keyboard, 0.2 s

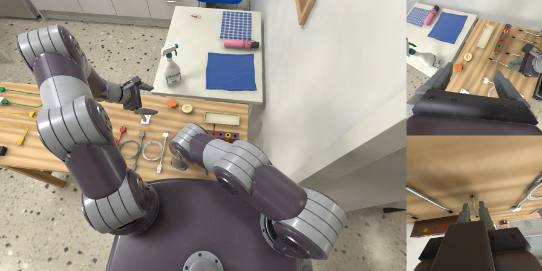R -73 951 387, 5 86 51, -99 0 11, 24. L -210 696 514, 58 73 35, 20 30 -93, 94. Camera 983, 0 89 45, 100 0 0

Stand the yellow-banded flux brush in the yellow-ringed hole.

R> f9
